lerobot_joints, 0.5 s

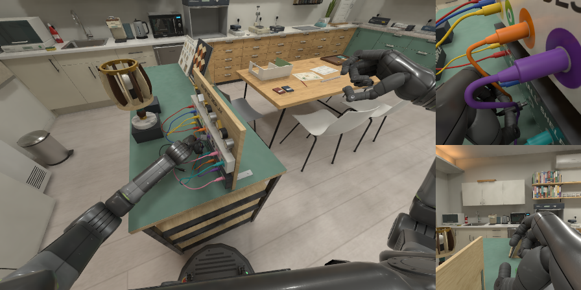R joints 18 50 36 118 100 -69 21, 387 -333 451, 39 79 -48, 79 -1 62, 15, tips 17 26 107, 17 68 108, 6 44 74, -10 40 66, -22 39 60. L joints 38 20 -52 93 9 -61 79, 566 32 53, 24 -42 -88, -95 -27 -13, 1, tips 19 -34 106, 19 -56 108, 6 -45 62, -10 -44 55, -22 -42 50. Torso joints 373. Base. Head -6 47. Camera 72 -10 605, 68 -7 -73, -10 -100 0
{"right_j1.pos": 18.1, "right_j2.pos": 50.2, "right_j3.pos": 36.4, "right_j4.pos": 117.7, "right_j5.pos": 100.5, "right_j6.pos": -68.8, "right_j7.pos": 21.4, "right_grip.pos": 16, "right_thumb_x.pos": 17.3, "right_thumb_y.pos": 25.8, "right_thumb_z.pos": 106.6, "right_index_x.pos": 17.0, "right_index_y.pos": 68.5, "right_index_z.pos": 107.7, "right_middle_x.pos": 6.5, "right_middle_y.pos": 43.6, "right_middle_z.pos": 73.8, "right_ring_x.pos": -10.0, "right_ring_y.pos": 40.4, "right_ring_z.pos": 65.7, "right_little_x.pos": -21.5, "right_little_y.pos": 38.7, "right_little_z.pos": 59.7, "left_j1.pos": 38.4, "left_j2.pos": 20.0, "left_j3.pos": -51.7, "left_j4.pos": 92.6, "left_j5.pos": 8.8, "left_j6.pos": -61.2, "left_j7.pos": 79.4, "left_grip.pos": 1, "left_thumb_x.pos": 18.6, "left_thumb_y.pos": -34.3, "left_thumb_z.pos": 106.3, "left_index_x.pos": 18.6, "left_index_y.pos": -55.6, "left_index_z.pos": 108.3, "left_middle_x.pos": 6.3, "left_middle_y.pos": -45.4, "left_middle_z.pos": 62.2, "left_ring_x.pos": -10.2, "left_ring_y.pos": -43.6, "left_ring_z.pos": 55.2, "left_little_x.pos": -21.9, "left_little_y.pos": -42.4, "left_little_z.pos": 50.5, "t1.pos": 373.0, "forward.pos": 0.0, "left.pos": 0.0, "turn_left.pos": 0.0, "pan.pos": -5.6, "tilt.pos": 47.0}

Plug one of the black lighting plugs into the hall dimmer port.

{"right_j1.pos": 18.1, "right_j2.pos": 50.2, "right_j3.pos": 36.5, "right_j4.pos": 117.6, "right_j5.pos": 100.5, "right_j6.pos": -68.9, "right_j7.pos": 21.3, "right_grip.pos": 16, "right_thumb_x.pos": 17.4, "right_thumb_y.pos": 25.7, "right_thumb_z.pos": 106.6, "right_index_x.pos": 17.3, "right_index_y.pos": 69.1, "right_index_z.pos": 107.4, "right_middle_x.pos": 6.5, "right_middle_y.pos": 43.8, "right_middle_z.pos": 73.4, "right_ring_x.pos": -10.0, "right_ring_y.pos": 40.4, "right_ring_z.pos": 65.8, "right_little_x.pos": -21.3, "right_little_y.pos": 38.7, "right_little_z.pos": 59.8, "left_j1.pos": 39.1, "left_j2.pos": 17.7, "left_j3.pos": -52.0, "left_j4.pos": 91.1, "left_j5.pos": 7.4, "left_j6.pos": -62.3, "left_j7.pos": 80.0, "left_grip.pos": 0, "left_thumb_x.pos": 19.4, "left_thumb_y.pos": -48.7, "left_thumb_z.pos": 98.7, "left_index_x.pos": 21.5, "left_index_y.pos": -42.2, "left_index_z.pos": 99.8, "left_middle_x.pos": 6.2, "left_middle_y.pos": -45.4, "left_middle_z.pos": 61.6, "left_ring_x.pos": -10.8, "left_ring_y.pos": -43.3, "left_ring_z.pos": 54.9, "left_little_x.pos": -21.3, "left_little_y.pos": -42.4, "left_little_z.pos": 50.9, "t1.pos": 373.0, "forward.pos": 0.0, "left.pos": 0.1, "turn_left.pos": 0.0, "pan.pos": -5.6, "tilt.pos": 47.0}
